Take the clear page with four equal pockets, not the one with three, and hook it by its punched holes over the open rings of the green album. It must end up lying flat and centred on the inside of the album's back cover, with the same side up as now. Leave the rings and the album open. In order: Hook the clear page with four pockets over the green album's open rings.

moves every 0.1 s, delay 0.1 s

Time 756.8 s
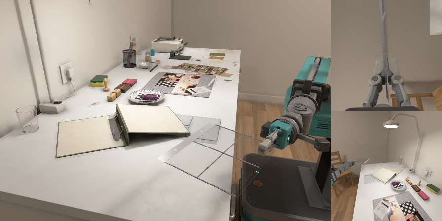C525 R555579375430500428500600500001e603579431

hold
hold
R492500503500504500500
R482500507500508500500
R471500511500513500500
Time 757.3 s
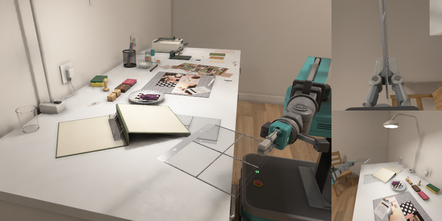C525 R553579375428500431500600500001e601579430

R463500514500516500500
R459500515500518500500
R459500515499519500500
R459500515499519499500
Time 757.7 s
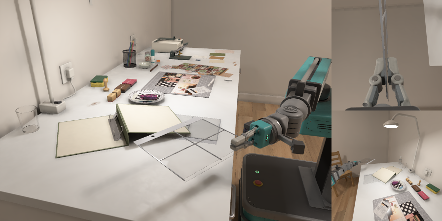C525 R537579381413500450500600500001e592579425

R458500515500518499500
R457500516500518500500
R458500516499518500500
R458500516498519500500
